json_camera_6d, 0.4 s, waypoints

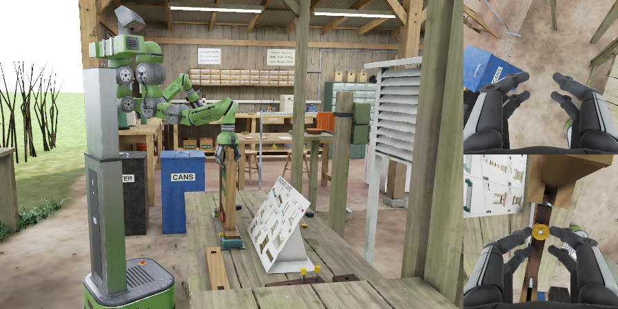R -19 45 1657, -1 98 17, -95 5 -32, 26, tips 18 -20 147, 18 21 146, -18 20 147, -18 -19 147. L -231 -317 2629, 37 73 58, 48 38 -79, 37, tips 18 27 147, 18 -26 146, -18 -26 146, -18 26 146. Base. Camera 1364, 1 -98 -18
{"right": {"position": [-0.019, 0.045, 1.657], "rotation": [0.326, 0.167, -0.931, -0.945, 0.048, -0.322], "gripper": 0.026, "thumb": [0.018, -0.020, 0.147], "index": [0.018, 0.021, 0.146], "middle": [-0.018, 0.020, 0.147], "ring": [-0.018, -0.019, 0.147]}, "left": {"position": [-0.231, -0.317, 2.629], "rotation": [0.800, -0.563, 0.208, 0.476, 0.385, -0.791], "gripper": 0.037, "thumb": [0.018, 0.027, 0.147], "index": [0.018, -0.026, 0.146], "middle": [-0.018, -0.026, 0.146], "ring": [-0.018, 0.026, 0.146]}, "base": [0.000, 0.000, 0.000]}

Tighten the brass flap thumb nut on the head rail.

{"right": {"position": [-0.018, 0.045, 1.657], "rotation": [0.326, 0.167, -0.931, -0.945, 0.048, -0.322], "gripper": 0.027, "thumb": [0.018, -0.021, 0.147], "index": [0.018, 0.022, 0.146], "middle": [-0.018, 0.012, 0.147], "ring": [-0.018, -0.010, 0.147]}, "left": {"position": [-0.231, -0.317, 2.629], "rotation": [0.802, -0.560, 0.207, 0.473, 0.386, -0.792], "gripper": 0.037, "thumb": [0.018, 0.026, 0.147], "index": [0.018, -0.026, 0.147], "middle": [-0.018, -0.026, 0.146], "ring": [-0.018, 0.026, 0.146]}, "base": [0.000, 0.000, 0.001]}
